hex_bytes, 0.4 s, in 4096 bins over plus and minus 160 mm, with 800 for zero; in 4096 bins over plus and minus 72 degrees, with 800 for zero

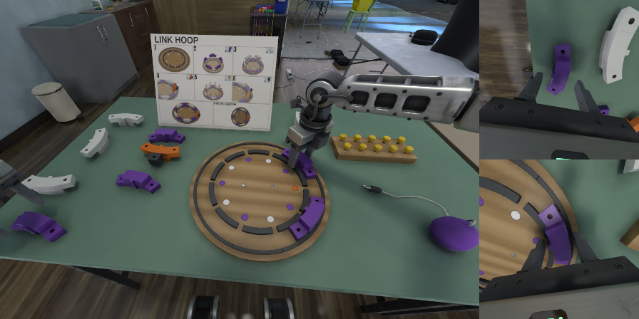R 176 383 360, 0 100 0, 85 0 52, 54. L -459 354 171, 0 100 0, 25 0 97, 61. Base. Head 2 47. Camera 418, 0 73 68, 100 0 0

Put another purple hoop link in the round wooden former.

6E189E6157FF80183F8297F98199A97FC801800720800800800800800
